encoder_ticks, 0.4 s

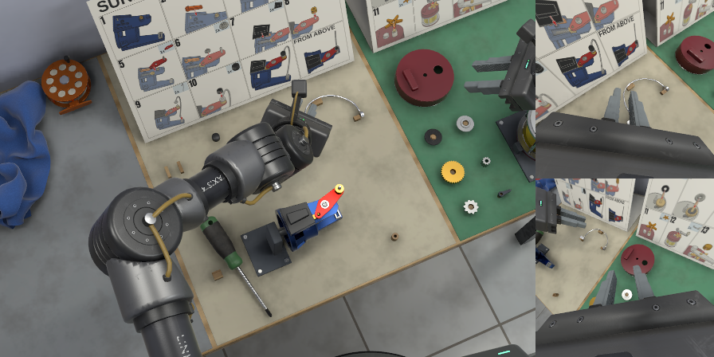R joints 112 67 -123 112 -31 4 -89, 569 -332 153, 50 50 -71, 71 -71 0, 30. L joints 95 5 -119 86 -28 -23 -61, 654 -60 66, 56 -43 -71, -70 -71 -12, 15. Torso joints 677. Base. Camera 152 192 1372, 29 -10 -95, -36 -93 -1
3327,2812,651,3323,1700,2095,1035,30,3134,2107,696,3030,1726,1781,1354,15,677,0,0,2048

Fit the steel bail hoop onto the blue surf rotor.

3327,2812,651,3323,1700,2095,1035,31,3091,2084,681,2965,1764,1787,1317,15,677,0,0,2048
